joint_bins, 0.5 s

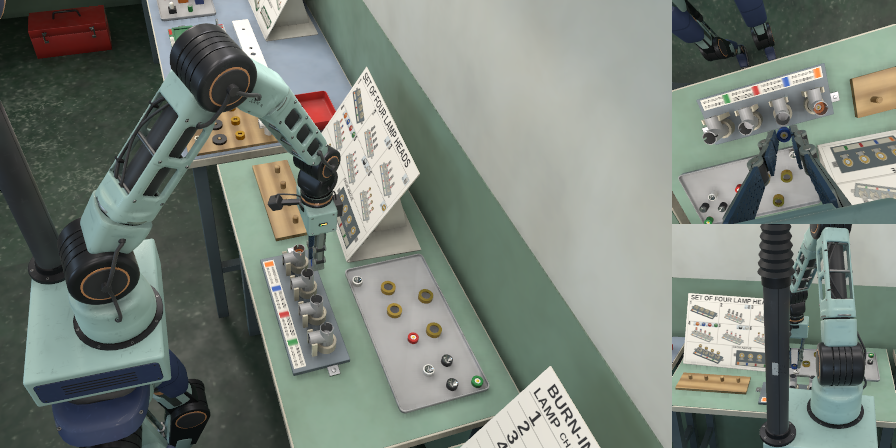R joints -11 32 13 119 -15 30 33, 420 157 132, 1 0 -100, -4 100 0, 22. Torso joints 437. Base. Camera 203 -697 1182, 20 65 -73, 97 -25 4

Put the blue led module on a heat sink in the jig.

123 129 125 139 125 116 134 23 128 128 128 128
